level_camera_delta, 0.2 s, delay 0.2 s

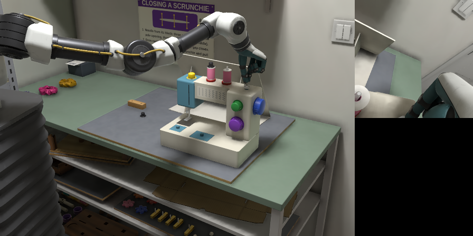R 233 475 1330, -3 100 -2, 83 4 56, 0, tips 15 37 125, 17 49 125, 6 43 73, -10 40 64, -21 39 58. Base. Camera 1570, -1 42 91, 100 2 0

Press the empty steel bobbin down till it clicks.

R497520498500500500500t500506498i500499500m500500500r500500500l500500500 B500500500
